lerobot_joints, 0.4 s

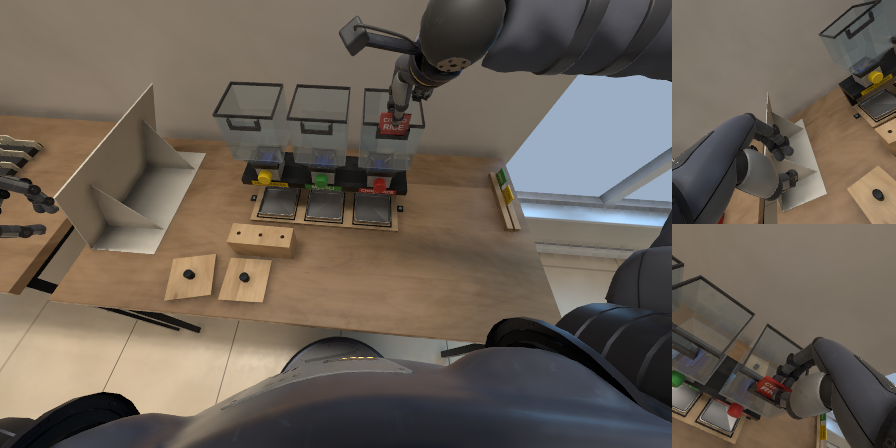R joints 115 50 -100 126 66 -87 91, 507 -187 1120, 11 0 -99, 96 -26 10, 4, tips 14 37 124, 23 56 126, 5 57 125, -10 43 56, -21 38 54. L joints 103 113 -92 133 83 -50 13, 400 411 1082, 25 -4 -97, -95 17 -26, 18, tips 15 -30 124, 23 -63 125, 6 -64 125, -10 -40 66, -21 -39 60. Torso joints 709. Base. Camera 118 -11 1405, 52 -8 -85, -16 -99 0
{"right_j1.pos": 115.1, "right_j2.pos": 50.3, "right_j3.pos": -99.7, "right_j4.pos": 125.5, "right_j5.pos": 65.6, "right_j6.pos": -87.2, "right_j7.pos": 91.0, "right_grip.pos": 5, "right_thumb_x.pos": 14.4, "right_thumb_y.pos": 36.6, "right_thumb_z.pos": 124.2, "right_index_x.pos": 23.3, "right_index_y.pos": 55.6, "right_index_z.pos": 125.8, "right_middle_x.pos": 5.2, "right_middle_y.pos": 56.5, "right_middle_z.pos": 125.1, "right_ring_x.pos": -9.9, "right_ring_y.pos": 42.7, "right_ring_z.pos": 56.1, "right_little_x.pos": -20.9, "right_little_y.pos": 38.2, "right_little_z.pos": 54.0, "left_j1.pos": 102.9, "left_j2.pos": 113.4, "left_j3.pos": -91.6, "left_j4.pos": 132.9, "left_j5.pos": 83.0, "left_j6.pos": -49.9, "left_j7.pos": 12.8, "left_grip.pos": 19, "left_thumb_x.pos": 15.1, "left_thumb_y.pos": -30.2, "left_thumb_z.pos": 124.2, "left_index_x.pos": 23.2, "left_index_y.pos": -63.1, "left_index_z.pos": 124.8, "left_middle_x.pos": 5.7, "left_middle_y.pos": -63.8, "left_middle_z.pos": 124.8, "left_ring_x.pos": -9.6, "left_ring_y.pos": -40.2, "left_ring_z.pos": 65.9, "left_little_x.pos": -21.5, "left_little_y.pos": -38.8, "left_little_z.pos": 59.8, "t1.pos": 709.0, "forward.pos": 0.0, "left.pos": 0.0, "turn_left.pos": 0.0}

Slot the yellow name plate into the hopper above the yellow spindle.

{"right_j1.pos": 115.1, "right_j2.pos": 50.3, "right_j3.pos": -99.7, "right_j4.pos": 125.5, "right_j5.pos": 65.6, "right_j6.pos": -87.2, "right_j7.pos": 91.0, "right_grip.pos": 15, "right_thumb_x.pos": 15.4, "right_thumb_y.pos": 32.0, "right_thumb_z.pos": 124.2, "right_index_x.pos": 23.3, "right_index_y.pos": 61.6, "right_index_z.pos": 125.9, "right_middle_x.pos": 6.2, "right_middle_y.pos": 61.5, "right_middle_z.pos": 125.1, "right_ring_x.pos": -9.8, "right_ring_y.pos": 40.2, "right_ring_z.pos": 63.7, "right_little_x.pos": -21.0, "right_little_y.pos": 39.2, "right_little_z.pos": 58.3, "left_j1.pos": 102.9, "left_j2.pos": 113.4, "left_j3.pos": -91.6, "left_j4.pos": 132.9, "left_j5.pos": 83.0, "left_j6.pos": -49.9, "left_j7.pos": 12.7, "left_grip.pos": 19, "left_thumb_x.pos": 15.0, "left_thumb_y.pos": -30.3, "left_thumb_z.pos": 124.2, "left_index_x.pos": 23.1, "left_index_y.pos": -63.1, "left_index_z.pos": 124.8, "left_middle_x.pos": 5.9, "left_middle_y.pos": -64.6, "left_middle_z.pos": 124.7, "left_ring_x.pos": -9.7, "left_ring_y.pos": -40.2, "left_ring_z.pos": 65.5, "left_little_x.pos": -21.0, "left_little_y.pos": -39.0, "left_little_z.pos": 59.1, "t1.pos": 709.0, "forward.pos": 0.0, "left.pos": 0.0, "turn_left.pos": 0.0}
